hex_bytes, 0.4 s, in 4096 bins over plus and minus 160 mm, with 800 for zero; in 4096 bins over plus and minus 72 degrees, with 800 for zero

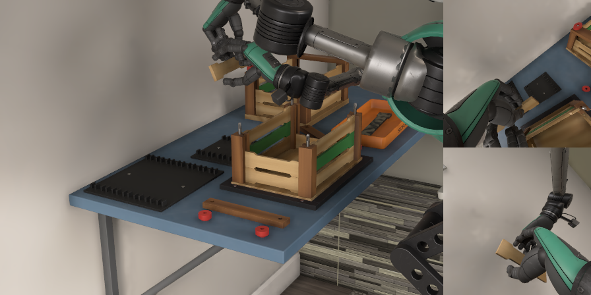R -7 413 1629, -79 35 50, -29 -94 19, 44, tips 15 17 124, 24 76 125, 6 77 125, -10 41 66, -22 39 59. L 17 398 1686, 27 95 -16, 79 -31 -52, 2, tips 16 -38 124, 23 -56 125, 6 -55 125, -10 -42 56, -22 -42 51. Base. Camera 667, -1 35 94, 100 3 0

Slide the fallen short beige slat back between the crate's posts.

7FF7F773F8008008008B5800800800800800800800800800800800800800800800800800800800800800FFF800800800800800800800800800800800800800800800800800800
